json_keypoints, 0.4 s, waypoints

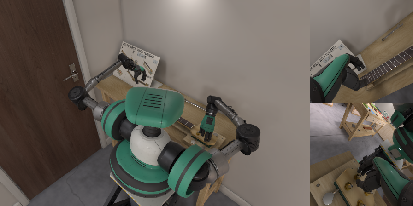R 428 -79 931, -1 3 -100, -92 -40 -1, 19, tips 15 30 124, 24 63 125, 6 64 125, -10 40 66, -22 39 59. L 418 463 1080, -1 0 -100, -100 1 1, 33, tips 15 -23 124, 23 -71 125, 6 -71 125, -10 -40 66, -21 -39 60. Base. Camera -370 -400 1890, 56 51 -65, 68 -73 0
{"right": {"points": [428.6, -83.6, 1051.1, 445.2, -71.7, 931.3, 410.0, -87.2, 931.1], "thumb": [14.8, 30.1, 123.8], "index": [24.2, 63.5, 125.3], "middle": [6.4, 63.7, 125.0], "ring": [-9.7, 40.1, 65.6], "little": [-21.5, 38.9, 59.1]}, "left": {"points": [419.0, 463.0, 1200.5, 391.2, 463.5, 1080.7, 444.4, 463.1, 1080.2], "thumb": [14.7, -22.6, 124.4], "index": [23.5, -71.1, 125.4], "middle": [6.0, -70.6, 125.2], "ring": [-9.6, -40.4, 66.4], "little": [-21.4, -39.4, 59.8]}, "base": [0.0, 0.0, 0.000]}

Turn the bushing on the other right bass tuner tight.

{"right": {"points": [428.1, -82.3, 1039.2, 443.1, -68.8, 919.4, 413.3, -92.4, 919.0], "thumb": [14.9, 29.5, 123.8], "index": [24.1, 63.7, 124.8], "middle": [6.4, 63.8, 125.0], "ring": [-9.8, 40.0, 65.2], "little": [-20.7, 39.6, 59.3]}, "left": {"points": [418.6, 463.0, 1200.0, 390.7, 463.4, 1080.3, 444.0, 463.0, 1079.8], "thumb": [14.6, -22.4, 124.3], "index": [23.8, -71.2, 124.9], "middle": [5.9, -70.7, 125.2], "ring": [-9.6, -40.4, 66.5], "little": [-21.1, -39.5, 59.6]}, "base": [0.0, -0.1, 0.000]}
